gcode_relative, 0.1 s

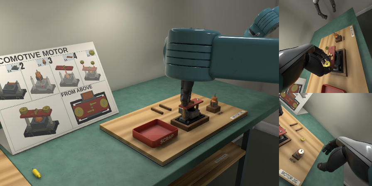R 467 -212 172, 0 0 -100, 99 -15 0, 41, tips 15 19 124, 24 75 125, 7 75 125. L 517 47 114, 0 1 -100, -47 88 1, 17, tips 14 -31 124, 25 -62 125, 6 -63 124. Base. Camera 114 822 472, 57 -74 -36, -79 -61 1

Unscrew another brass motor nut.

T1 G91 G1 X0.0 Y0.0 Z0.0 A0.0 B0.0 C0.0 S41.0
T2 G91 G1 X0.0 Y0.0 Z0.0 A0.0 B0.1 C8.6 S2.0
